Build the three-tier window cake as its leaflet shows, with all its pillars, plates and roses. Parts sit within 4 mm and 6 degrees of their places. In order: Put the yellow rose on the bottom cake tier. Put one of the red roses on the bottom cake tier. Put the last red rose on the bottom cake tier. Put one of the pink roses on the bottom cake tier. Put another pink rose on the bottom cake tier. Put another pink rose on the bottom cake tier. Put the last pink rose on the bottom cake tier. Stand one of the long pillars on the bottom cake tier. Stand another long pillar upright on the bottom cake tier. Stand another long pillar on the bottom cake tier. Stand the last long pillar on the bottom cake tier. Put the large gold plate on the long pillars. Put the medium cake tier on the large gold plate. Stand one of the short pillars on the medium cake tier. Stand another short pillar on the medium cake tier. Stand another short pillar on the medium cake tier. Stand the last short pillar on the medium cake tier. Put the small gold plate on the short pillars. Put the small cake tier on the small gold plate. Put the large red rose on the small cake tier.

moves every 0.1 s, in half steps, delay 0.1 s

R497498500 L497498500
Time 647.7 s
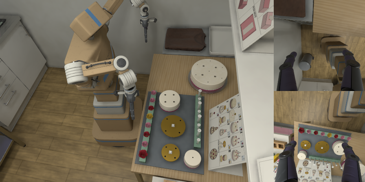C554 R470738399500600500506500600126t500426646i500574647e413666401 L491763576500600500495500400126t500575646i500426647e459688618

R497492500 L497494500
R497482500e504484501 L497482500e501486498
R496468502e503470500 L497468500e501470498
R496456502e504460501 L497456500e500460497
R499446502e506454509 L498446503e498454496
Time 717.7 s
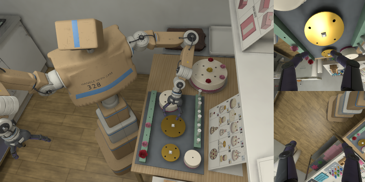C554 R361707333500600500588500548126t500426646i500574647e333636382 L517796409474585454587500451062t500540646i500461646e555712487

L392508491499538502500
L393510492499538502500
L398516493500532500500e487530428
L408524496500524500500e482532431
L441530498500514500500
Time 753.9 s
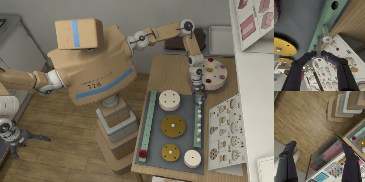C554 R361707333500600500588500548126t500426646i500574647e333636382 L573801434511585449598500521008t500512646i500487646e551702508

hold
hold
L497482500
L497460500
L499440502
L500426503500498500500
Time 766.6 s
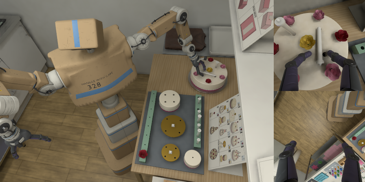C554 R361707333500600500588500548126t500426646i500574647e334637382 L592802502550583476457500410044t500530646i500470646e542689523

hold
L497500500500500500500
Lt500495500i500505500
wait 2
Lt500495500i500505500
Lt500495500i500505500
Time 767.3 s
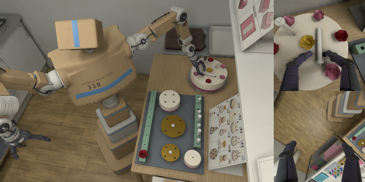C554 R361707333500600500588500548126t500426646i500574647e334637381 L592802502550583476457500410037t500526646i500473647e543689523

Lt500495500i500501500
Lt500495500
Lt500495500
Lt500495500
Lt500494500i500501500
Lt500494500
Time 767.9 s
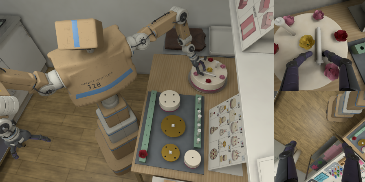C554 R361707333500600500588500548126t500426646i500574647e334637381 L592802502550583476457500410030t500520646i500473647e542689523

Lt500494500
Lt500494499
Lt500494499
Lt500494500
hold
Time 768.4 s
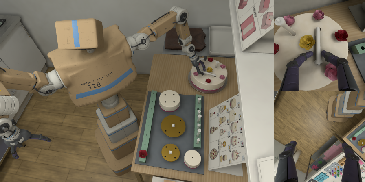C554 R361707333500600500588500548126t500426646i500574647e334637382 L592802502551583476457500410019t500510646i500475646e543689523

Lt500496500
L498494503t500497498i500505499
L498488503t500494497i500511498
L499484502t500492496i500515496e492492511
L498484499t500494497i500510497
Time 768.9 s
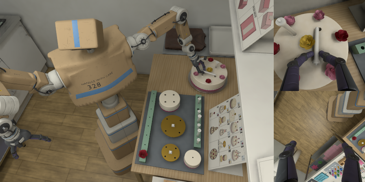C554 R361707333500600500588500548126t500426646i500574647e333636381 L592801503550583477457500410010t500505645i500479646e542688524

L497488500t500497499i500503499
hold
Li500504499
Li500505499
hold
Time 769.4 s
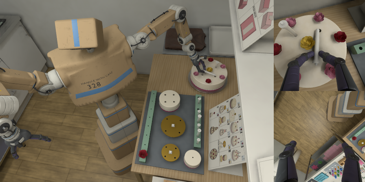C554 R361707333500600500588500548126t500426646i500574647e333636381 L592799502550583476457500410010t500505645i500478646e541687525

L497492500
L497474500498498499500
L498456499497496500500
L500452500494490501500
L503454500490484503500
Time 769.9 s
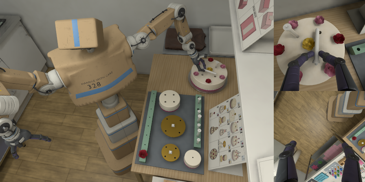C554 R361707333500600500588500548126t500426646i500574647e333636381 L592793502551583477460499409010t500505645i500479646e538682527

L503462500488480503500
L504472498488480503500
L504476498489480502500
L501478498489480502500
L502478497488480503500
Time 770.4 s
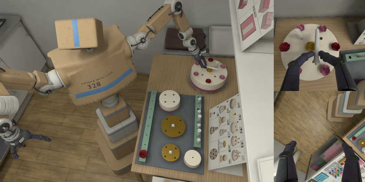C554 R361707333500600500588500548126t500426646i500574647e333636381 L594786502553582477477488403010t500505645i500479646e534677529

L504480498488480503500
L504484498489480502500
L504484498489480502500
L503484500488480503500
L501484498486480502500
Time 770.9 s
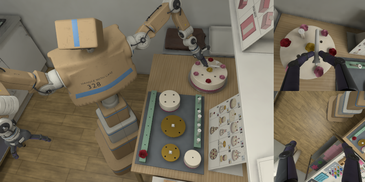C554 R361707333500600500588500548126t500426646i500574647e333636381 L595781501555581479498476403010t500505645i500479646e533675531

L502484497486480502500
L502486497486478502500e492504507
L504486498486478502500e492504507
L503486500486478502500e494502505
L504484498486478502500e494500505
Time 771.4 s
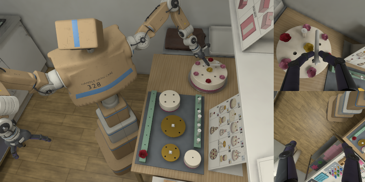C554 R361707333500600500588500548126t500426646i500574647e334636381 L597778500558579479516464408010t500505645i500479646e530675532

L502486497486478502500
L502486497486478502500
L504486498486478502500
L504486498483476502500
L504486498482476501500
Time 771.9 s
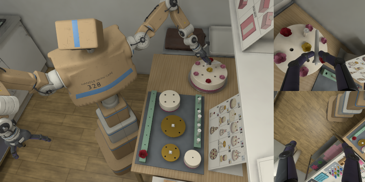C554 R361707333500600500588500548126t500426646i500574647e334636381 L598775499560578481535453419010t500505645i500479646e529675533

L503486500482476501500
L504486498483474502500
L505486496482474501500
L504488495480474503500
L502486497480474503500
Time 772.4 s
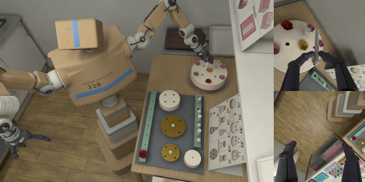C554 R361707333500600500588500548126t500426646i500574647e334636381 L600773499563576482553441439010t500505645i500479646e528676535

L504486498479472502500
L504486498477472500500
L504486498477472500500
L505486496476470502500e494510508
L505488496476470502500
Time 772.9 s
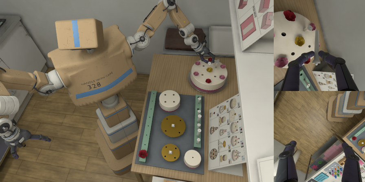C554 R361707333500600500588500548126t500426646i500574647e334637381 L602770498566573484567433468010t500505645i500479646e527677536

L505486496476472502500
L504488498479474502500i500506499
L501492498487484500500
L498496499496494499500t500496499
L497496500i500506498
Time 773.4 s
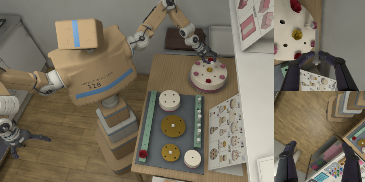C554 R361707333500600500588500548126t500426646i500574647e334637382 L604768497568572485572430495009t500505645i500479646e526679537

hold
L499496502497498500500
L500492500489488502500
L501490498480478500500
L504488498476472499500
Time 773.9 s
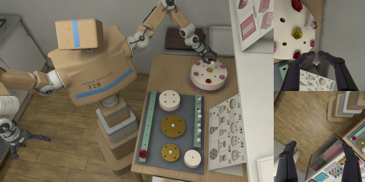C554 R361707333500600500588500548126t500426646i500574647e334637382 L604767497569571486572431503009t500505646i500479646e526679537

L505488496474472501500
L504490495474474501500
L502490497476474502500
L504490498477474500500
L504490498476474499500
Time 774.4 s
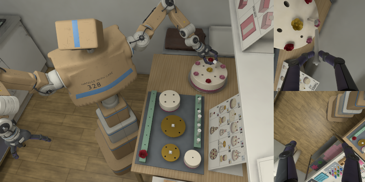C554 R361707333500600500588500548126t500426646i500574647e334637382 L606765495572568488566437540009t500505646i500479646e526681538

L501492498477476500500
L501492498477478500500e499516504
L502492497478478499500
L504494498478478499500
L502494497480480500500
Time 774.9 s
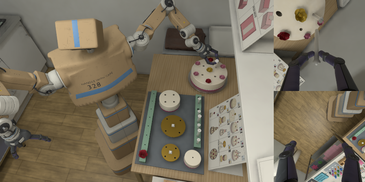C554 R361707333500600500588500548126t500426646i500574647e334636381 L607764495575566489556447564009t500505646i500479646e526684539

L501494498480482500500
L501496498483484500500
L501496498483484500500
L501496498483484500500
L500496500483484500500
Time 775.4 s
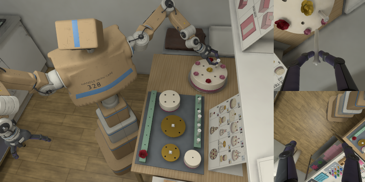C554 R361707333500600500588500548126t500426646i500574647e334636381 L608763494576564490544460580009t500505646i500479646e526686539

L498496499484486498500
L500498497486486499500
L501500498486488499500
L500498500486488499500
L500498500486488499500t500495498
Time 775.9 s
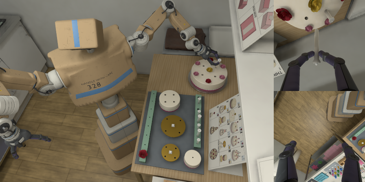C554 R361707333500600500588500548126t500426646i500574647e334636381 L609764493578562491531473591009t500505646i500479646e526688539

L500500500487488500500
L500500500487488500500
L498500499488490499500
L498502499488490499500
L498504499488490499500
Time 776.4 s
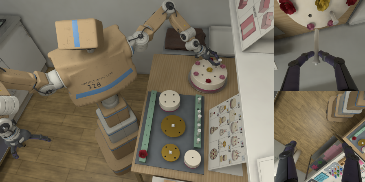C554 R361707333500600500588500548126t500426646i500574647e334636381 L610765493579561492522483596009t500504646i500479646e527690539

L500504500488490499500
L501504498488492499500
L498508499488492499500e503514500
L498510499488490499500e503518500
L497516500490492500500e509512494
